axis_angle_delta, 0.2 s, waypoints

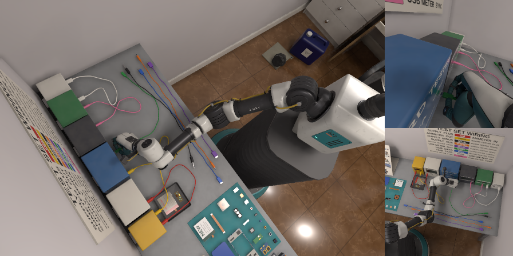R 468 -657 35, 39 -16 -91, -38 -93 0, 2, tips 16 35 106, 19 58 108, 6 45 62, -11 44 55, -22 42 51. Base. Camera 591 -435 1118, -35 0 -94, -51 84 18

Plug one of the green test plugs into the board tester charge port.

position: 0.2 0.1 0.0; rotation: 0.01 -0.47 0.88 0.2; gripper: 0.0; thumb: 0.4 1.6 -0.9; index: 0.3 -1.8 -1.2; middle: 0.0 0.0 0.0; ring: 0.0 0.0 0.0; little: 0.1 -0.1 0.1
base: 0.0 0.0 0.0
